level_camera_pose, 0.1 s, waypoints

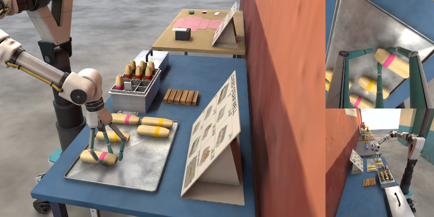R -189 663 830, 17 98 -4, -96 17 22, 49, tips 0 -29 199, 28 16 200, -28 16 200. Base. Camera 689, -1 49 87, 100 1 0
R453666458517598496404517522049t500500500i500500500m500500500 B500500500

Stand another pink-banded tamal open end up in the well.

R453656458517598496404517522034i495501499m506500498 B500499500
